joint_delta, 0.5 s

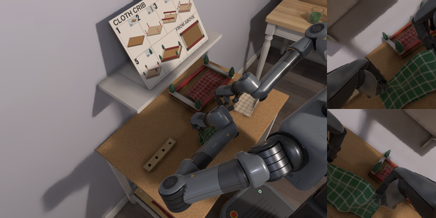R joints 77 58 -98 130 32 -63 98, 480 -21 94, -4 4 -100, 98 21 -3, 0, tips 17 32 124, 24 48 124, 6 48 125, -14 43 56. L joints 33 70 -64 144 21 -85 96, 436 152 94, -2 -3 -100, -98 -22 3, 0, tips 16 -34 124, 24 -51 125, 6 -50 126, -14 -43 56. Torso joints 646. Base. Camera -42 614 1058, 55 -32 -77, -59 -80 -9

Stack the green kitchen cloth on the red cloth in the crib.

R532545521528555505469500t501513495i499493497m500493496r500500500 L423387641498503392397501t502484495i499508497m500508496r500501500 B500500500
